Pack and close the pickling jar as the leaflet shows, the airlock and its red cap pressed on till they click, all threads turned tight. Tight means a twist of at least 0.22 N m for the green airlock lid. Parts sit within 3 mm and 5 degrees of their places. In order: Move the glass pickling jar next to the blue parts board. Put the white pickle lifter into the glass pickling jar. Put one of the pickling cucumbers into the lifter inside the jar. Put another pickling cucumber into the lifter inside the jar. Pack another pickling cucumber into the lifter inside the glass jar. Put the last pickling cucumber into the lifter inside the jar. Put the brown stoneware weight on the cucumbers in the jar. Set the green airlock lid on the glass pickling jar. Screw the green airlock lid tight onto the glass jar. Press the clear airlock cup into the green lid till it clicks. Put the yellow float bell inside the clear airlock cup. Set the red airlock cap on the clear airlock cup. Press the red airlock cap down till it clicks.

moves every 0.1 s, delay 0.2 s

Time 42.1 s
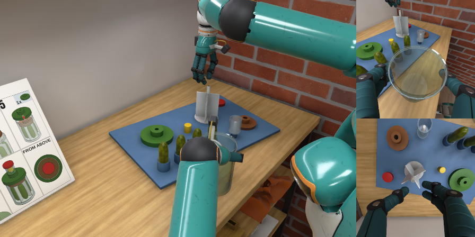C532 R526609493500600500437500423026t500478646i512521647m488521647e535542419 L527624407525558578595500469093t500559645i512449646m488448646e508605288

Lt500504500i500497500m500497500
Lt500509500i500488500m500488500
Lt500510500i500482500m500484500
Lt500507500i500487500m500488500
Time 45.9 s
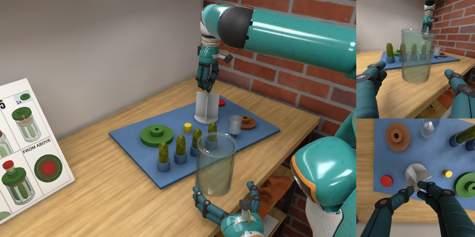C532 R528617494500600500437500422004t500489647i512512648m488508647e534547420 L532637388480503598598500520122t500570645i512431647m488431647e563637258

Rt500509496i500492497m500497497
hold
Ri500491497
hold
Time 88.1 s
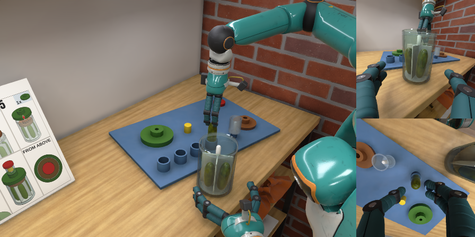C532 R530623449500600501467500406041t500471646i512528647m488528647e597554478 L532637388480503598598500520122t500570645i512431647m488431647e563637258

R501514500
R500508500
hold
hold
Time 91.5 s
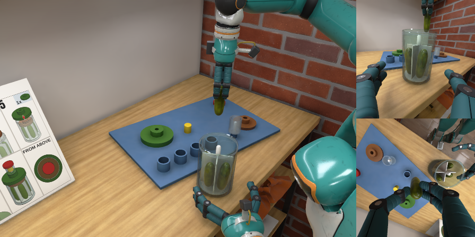C532 R531592432500600500494500400018t500482645i512515646m488518646e589543475 L532637388480503598598500520122t500570645i512431647m488431647e563637258

R505503464500487500500e476500490
R504507474
R502507485
R501504494499500499500
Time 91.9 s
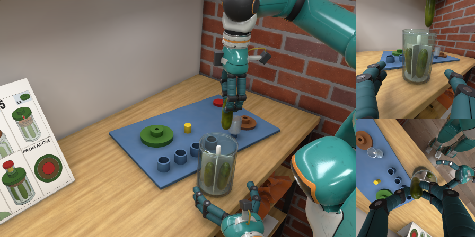C532 R533592414500600500518500402018t500482645i512515646m488518646e579544471 L532637388480503598598500520122t500570645i512431647m488431647e563637258

hold
hold
hold
hold
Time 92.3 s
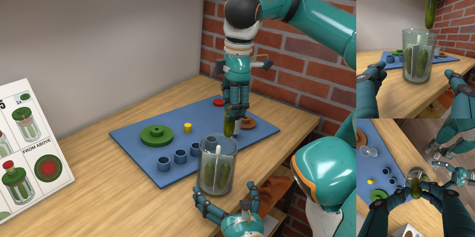C532 R534594411501600500518500402018t500482645i512515646m488518646e577545470 L532637388480503598598500520122t500570645i512431647m488431647e563637258

R499509500
R499518499501500499500
R500524499
R500525499500500499500
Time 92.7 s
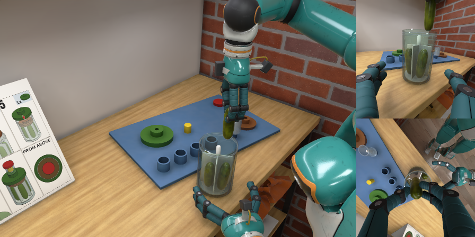C532 R533598411502600500518500402018t500482645i512515646m488518646e577547470 L532637388480503598598500520122t500570645i512431647m488431647e563637258

R500522500
R500519500
R500516500
R500514500
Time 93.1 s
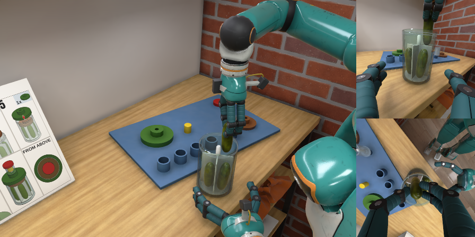C532 R533607411503600500518500402018t500482645i512515646m488518646e576552471 L532637388480503598598500520122t500570645i512431647m488431647e563637258

R500508500
hold
hold
R500500500t500504499i500498499m500495498
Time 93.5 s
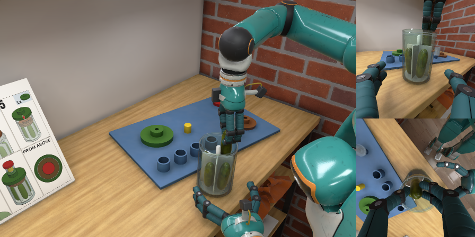C532 R533611411503600500518500402018t500482645i512515646m488518646e576554471 L532637388480503598598500520122t500570645i512431647m488431647e563637258

Rt500501500i500499500m500498500
Rt500499500i500501500m500501500
Rt500498500i500502500m500503500
Rt500497500i500504500m500504500
Rt500496500i500505500m500504500
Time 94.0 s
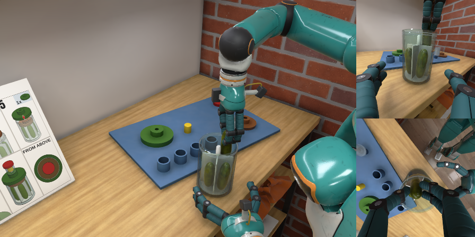C532 R533611411503600500518500402020t500480646i512516647m488519647e576554471 L532637388480503598598500520122t500570645i512431647m488431647e563637258

Rt500489500i500513500m500511500
Rm500509500
hold
hold
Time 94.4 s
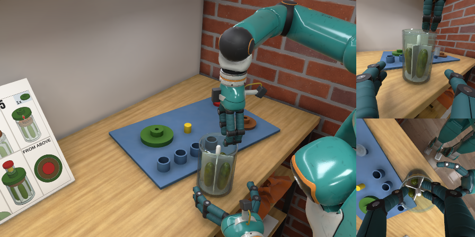C532 R533611411503600500518500402036t500473646i512525647m488526647e576554471 L532637388480503598598500520122t500570645i512431647m488431647e563637258

R500498500
R500488500
R501478502500501500500
R504479513500508500500
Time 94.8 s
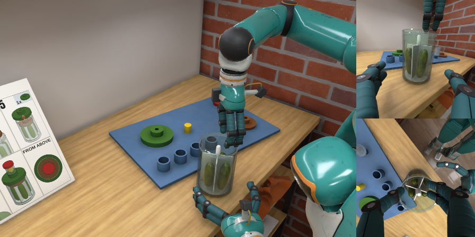C532 R533610411503600500518500402045t500468646i512530647m488531647e576553471 L532637388480503598598500520122t500570645i512431647m488431647e563637258

R509488526501516500500
R514501537501522500500
R516512543500526501500
R516518545500528501500e550491513
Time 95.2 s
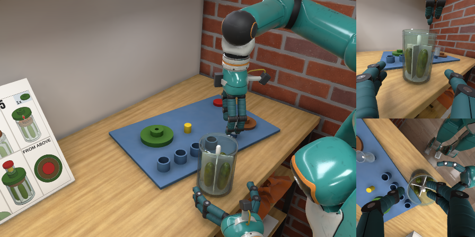C532 R536603419502600501502500400045t500468646i512530647m488531647e587548475 L532637388480503598598500520122t500570645i512431647m488431647e563637258

R516518545501528500500
R516516544501528500500
R517514545501528501500
R517511546501527501500
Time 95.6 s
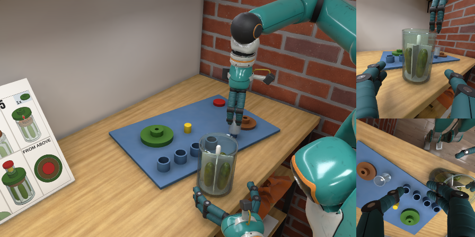C532 R544610438502600500462501408045t500468646i512530647m488531647e607545478 L532637388480503598598500520122t500570645i512431647m488431647e563637258

R517509546500527500500
R516507545500528500500
R516507545501528500500
R516514544501527500500
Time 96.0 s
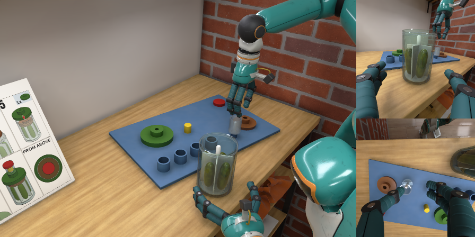C532 R552615457501600500428501431045t500468646i512530647m488531647e622540476 L532637388480503598598500520122t500570645i512431647m488431647e563637258

R516522543500527501500
R514528539500524501500
R512529533500520500500
R508527520501513500500
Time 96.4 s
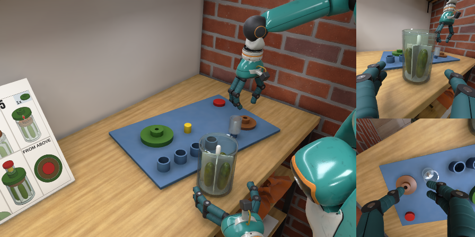C532 R559622476500600500406500465045t500468646i512530647m488531647e629538475 L532637388480503598598500520122t500570645i512431647m488431647e563637258

R504521509501506500500
R501512503500502500500
hold
hold
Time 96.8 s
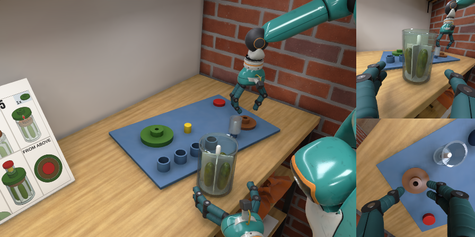C532 R562632483500600500402500481045t500468646i512530647m488531647e628540476 L532637388480503598598500520122t500570645i512431647m488431647e563637258

hold
hold
R501506500
R502513500
R501515500
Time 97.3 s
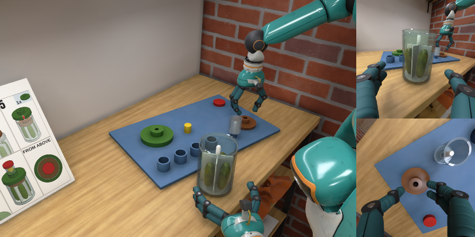C532 R562633484500600500402500481045t500468646i512530647m488531647e628541476 L532637388480503598598500520122t500570645i512431647m488431647e563637258

R500513499
R500512499
R501511500
R501507500
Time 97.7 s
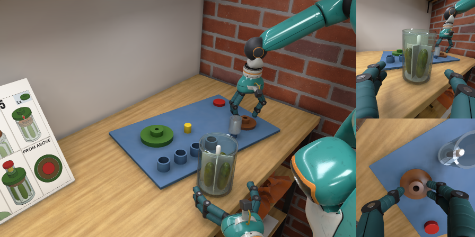C532 R563639483500600500402500481045t500468646i512530647m488531647e626543477 L532637388480503598598500520122t500570645i512431647m488431647e563637258

R500502500
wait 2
Rt500506500i500495500m500495500
hold
Rt500506500i500495500m500495500
